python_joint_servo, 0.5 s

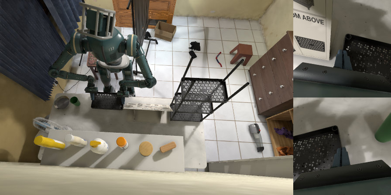R joints 54 45 -125 118 -11 -73 118, 328 -191 58, 64 -1 -77, -1 -100 0, 2. L joints 57 30 -124 112 -2 -78 120, 353 117 57, 65 0 -76, -1 -100 0, 3. Torso joints 496. Base. Camera 928 348 1582, -39 0 -92, -5 100 2
right.servo_j([0.943, 0.786, -2.179, 2.067, -0.197, -1.278, 2.060])
right.gripper.move(0.002)
left.servo_j([0.996, 0.521, -2.173, 1.957, -0.036, -1.364, 2.087])
left.gripper.move(0.003)
torso.move(0.496)
base.move(0.000, 0.000, 0.000)

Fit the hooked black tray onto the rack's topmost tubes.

right.servo_j([1.220, 0.952, -2.110, 2.340, 0.074, -1.306, 1.863])
right.gripper.move(0.000)
left.servo_j([1.233, 0.592, -2.047, 2.193, 0.227, -1.448, 1.940])
left.gripper.move(0.000)
